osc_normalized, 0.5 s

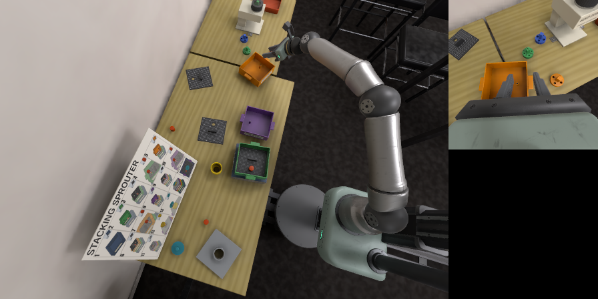R 574 -616 107, 64 -26 -72, -38 -92 0, 42. Base. Camera 596 154 906, 5 -29 -96, -96 -29 4

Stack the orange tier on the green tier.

[0.009, -0.093, -0.090, -0.001, -0.003, -0.040, 0.24, 0.000, 0.000, 0.000]
